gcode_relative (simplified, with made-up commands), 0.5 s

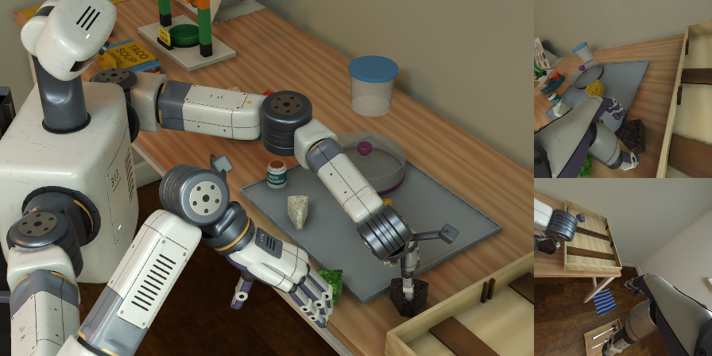R 437 -331 334, 0 0 -100, 100 0 0, 96, tips 15 -12 123, 21 106 124, 4 106 125, -13 107 122, -28 104 102. L 651 15 80, 21 -1 -98, -7 -100 0, 71, tips 15 -4 125, 23 -90 125, 6 -90 126, -10 -41 65, -21 -39 59. Base. Camera 507 -1153 1156, -8 80 -59, 100 10 -1

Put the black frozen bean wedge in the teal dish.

T2 G91 G1 X2.2 Y3.6 Z-34.9 A0.0 B0.0 C0.0 S70.9
